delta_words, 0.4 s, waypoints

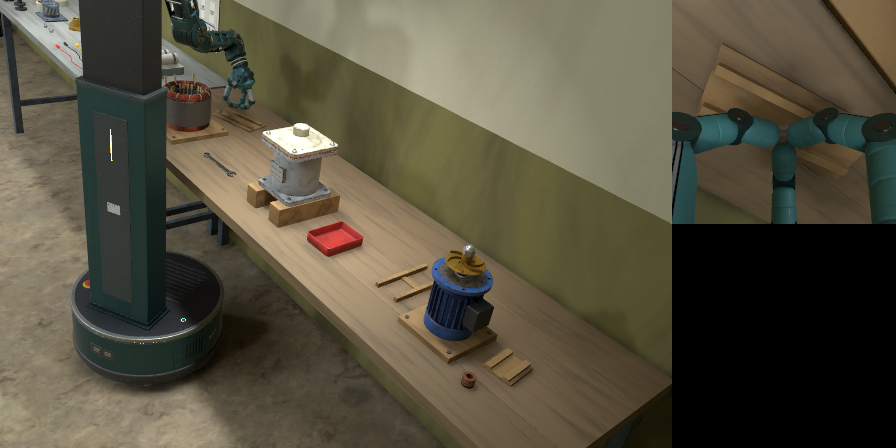R -234 923 2316, 0 100 0, -79 0 62, 8, tips 0 -13 136, 10 6 136, -10 6 136. Base. Camera 986, 7 51 86, 99 -13 0

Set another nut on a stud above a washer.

R right 79 up 107 near 52 tipaway 1 ccw 10 tipleft 1 close 8t500508494i490493492m510493492 B500500500
